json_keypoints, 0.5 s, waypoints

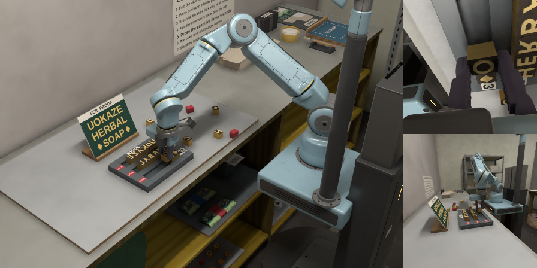R 393 417 73, 0 -1 -100, 100 0 0, 26. Camera -496 1366 1064, 51 -64 -57, -78 -62 0
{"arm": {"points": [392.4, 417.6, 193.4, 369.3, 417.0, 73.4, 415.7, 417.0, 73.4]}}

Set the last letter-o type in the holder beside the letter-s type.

{"arm": {"points": [391.6, 415.1, 174.4, 382.5, 415.2, 54.3, 402.5, 415.2, 54.4]}}
